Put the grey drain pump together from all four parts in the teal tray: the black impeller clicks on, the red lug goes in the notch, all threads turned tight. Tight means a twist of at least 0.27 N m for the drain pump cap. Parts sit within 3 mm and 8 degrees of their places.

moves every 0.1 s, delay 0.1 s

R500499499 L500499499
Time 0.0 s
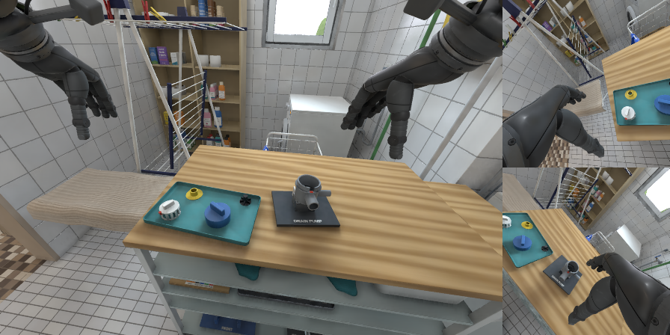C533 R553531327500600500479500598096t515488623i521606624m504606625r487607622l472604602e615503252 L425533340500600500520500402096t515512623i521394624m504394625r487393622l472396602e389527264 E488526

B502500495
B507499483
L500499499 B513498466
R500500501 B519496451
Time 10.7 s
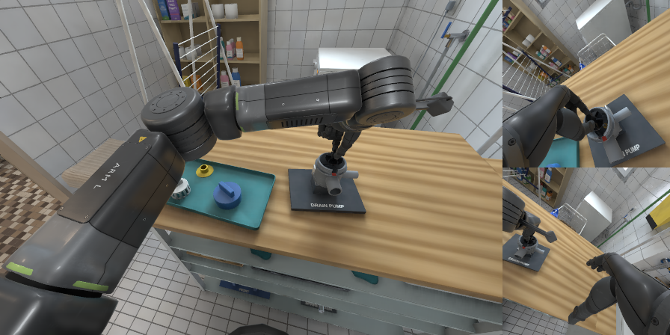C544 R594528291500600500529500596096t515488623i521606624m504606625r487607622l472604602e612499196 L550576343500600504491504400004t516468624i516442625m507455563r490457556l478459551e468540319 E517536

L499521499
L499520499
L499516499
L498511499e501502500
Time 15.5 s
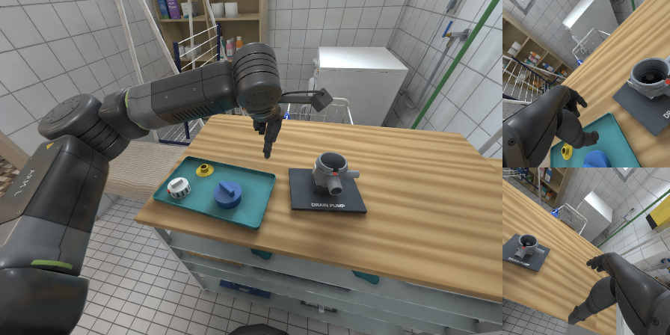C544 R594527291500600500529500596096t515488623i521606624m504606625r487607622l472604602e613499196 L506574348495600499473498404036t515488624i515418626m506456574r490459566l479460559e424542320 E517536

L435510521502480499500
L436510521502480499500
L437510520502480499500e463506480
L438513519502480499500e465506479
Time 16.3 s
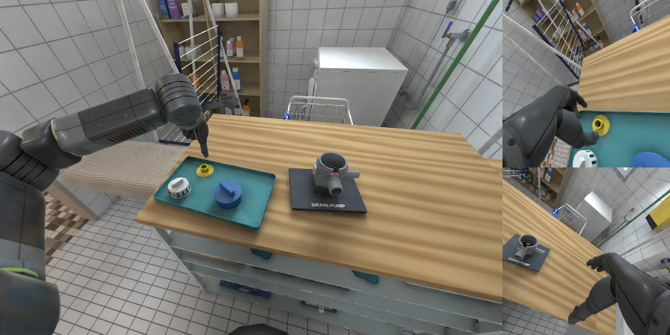C544 R594527291500600500529500596096t515488623i521606624m504606625r487607622l472604602e613499196 L460586365499600502524502403036t515488624i515418626m506456574r490459566l479460559e395550306 E517536

L492525501
hold
hold
L501498500
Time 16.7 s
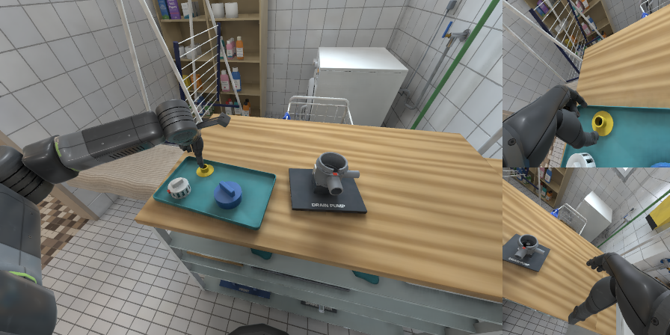C544 R594527291500600500529500596096t515488623i521606624m504606625r487607622l472604602e613499196 L454597366499600503527503404036t515488624i515418626m506456574r490459566l479460559e392554303 E517536

hold
L500501500t500497500i500503500
L501508500t500495500i500505500
L501516500i500505500
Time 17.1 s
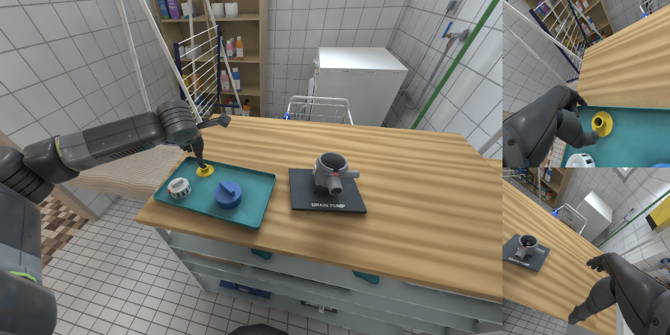C544 R594527291500600500529500596096t515488623i521606624m504606625r487607622l472604602e613499196 L455598366499600503527503404034t515487624i515420626m506456574r490459566l479460559e392554303 E517536

L501520499t500496500i500505500
L501520499501500500500t500496500i500506500e501505500
L501515499t500496500i500506500e500502500
L500510499t500496500i500506500
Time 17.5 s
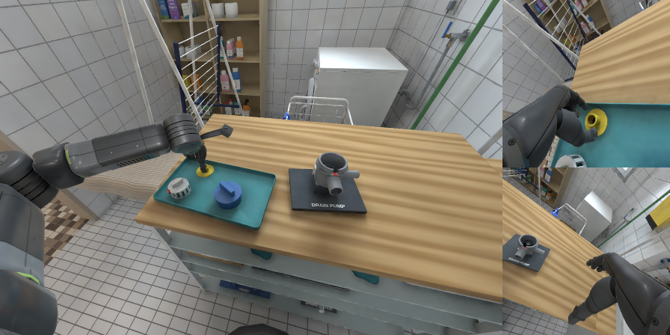C544 R594527291500600500529500596096t515488623i521606624m504606625r487607622l472604602e613499196 L455606366499600503527504404025t515482624i515427626m506456574r490459566l479460559e392557303 E517536

Lt500496500i500506500
Lt500496500i500506500
Lt500496500i500506500
Lt500496500i500506500
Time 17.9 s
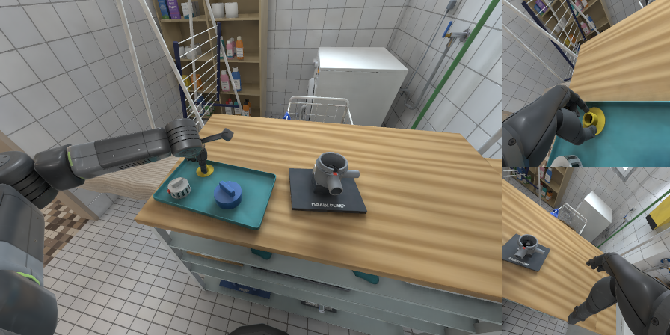C544 R594527291500600500529500596096t515488623i521606624m504606625r487607622l472604602e613499196 L455607366499600504527504404017t515477624i515434626m506456574r490459566l479460559e392557303 E517536

Lt500496500
Lt500495499i501507498m500500499
Lt501489498i502512496m500500497r500500497l500500498
Lt502484496i503516494
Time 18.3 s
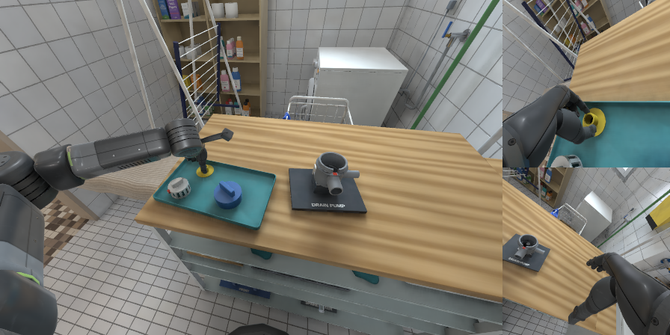C544 R594527291500600500529500596096t515488623i521606624m504606625r487607622l472604602e613499196 L455607366499600504527504404014t515476624i515437626m506456574r490459566l479460559e392557303 E517536

Lm500500497r500500497l500500497
Lt501482495i502516495m500500497r500500497
Lm500500497l501499498
Lt501483496m500500497r500500497l501499498
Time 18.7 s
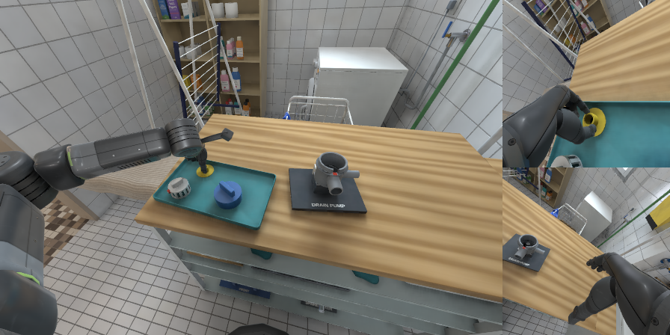C544 R594527291500600500529500596096t515488623i521606624m504606625r487607622l472604602e613499196 L455607366499600504527504404013t515475624i515438626m507456570r490459561l479460556e392557303 E517536

hold
L501499499i503517494m500500497r500499497l500500498
hold
Lm500500497r500499498l500500498
hold
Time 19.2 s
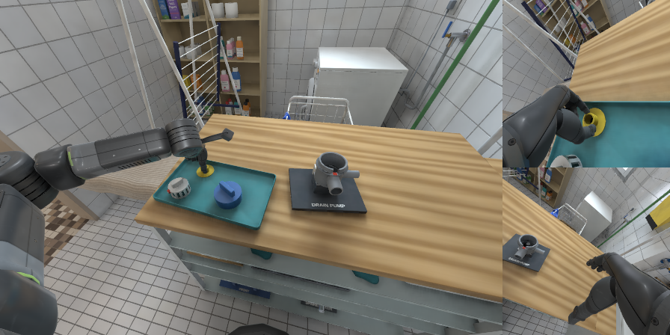C544 R594527291500600500529500596096t515488623i521606624m504606625r487607622l472604602e613499196 L455607366499600504527504404013t515475624i515438626m507456566r490459558l479459553e392557303 E517536

Lt502483496m500499498r499499498l500499499
hold
L501492499
L502478499
L506460498500501500500
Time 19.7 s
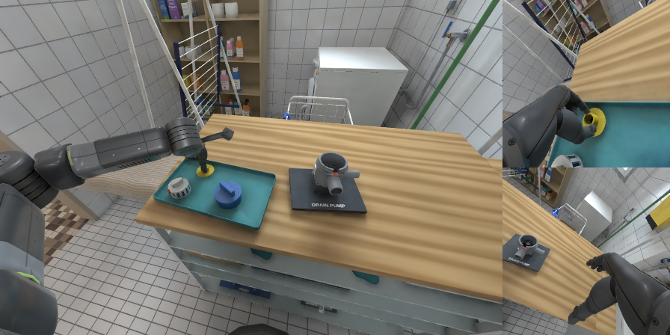C544 R594527291500600500529500596096t515488623i521606624m504606625r487607622l472604602e613499196 L456606366499600504527504404014t515475624i516438626m507455563r490458556l478459551e392557303 E517536

L510445497500503500500
L521438494500504500500e514477511
L535442491500505501500e525476518
L550457487499506502500e537478524
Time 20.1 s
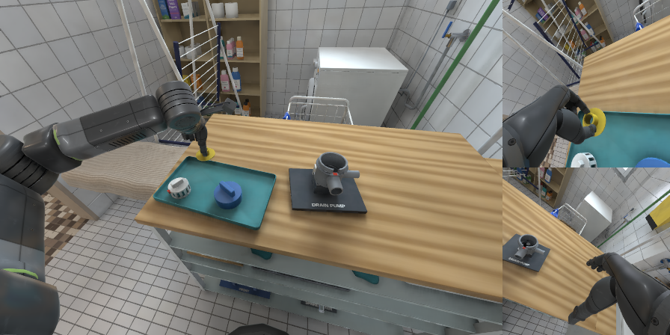C544 R594527291500600500529500596096t515488623i521606624m504606625r487607622l472604602e613499196 L462585365499600504523504403014t515475624i516438626m507455563r490458556l478459551e395551306 E517536

L561472485499506503500e547483527
L567484483499506503500e553485526
L569488483500507502500
L568490483500507502500
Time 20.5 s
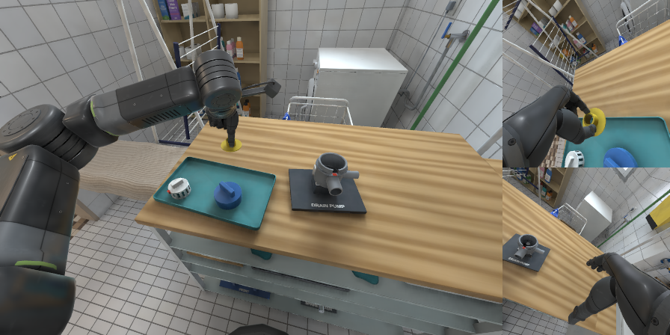C544 R594527291500600500529500596096t515488623i521606624m504606625r487607622l472604602e613499196 L482575360496600503516504401014t515475624i516438626m507455563r490458556l478459551e412543316 E517536

L568490482500507502500e561479512
L568490482500506502500e563477507
L568488482500506502500e565480502
L568490482500507502500e566487498
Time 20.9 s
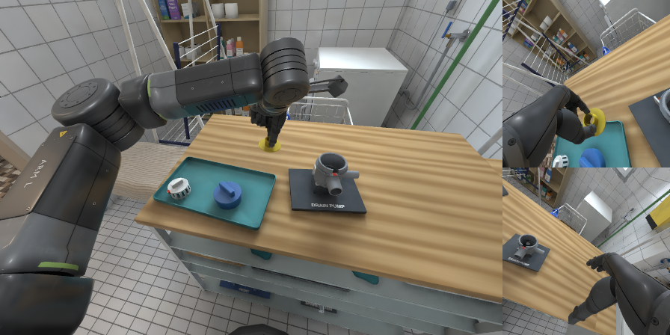C544 R594527291500600500529500596096t515488623i521606624m504606625r487607622l472604602e613499196 L510571353493600503507504400014t515475624i516438626m507455563r490458556l478459551e436536321 E517536

L568489482500507502500e564479490
L565493483500507502500e564480485
L564496483501506502500
L549507487501505501500
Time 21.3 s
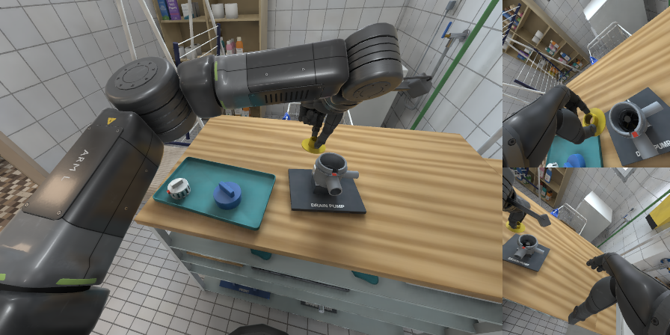C544 R594527291500600500529500596096t515488623i521606624m504606625r487607622l472604602e613499196 L540568346489599503496503400014t515475624i516438626m507455563r490458556l478459551e462529318 E517536

L529519492500504500500
L510521498500503500500
hold
L498502499
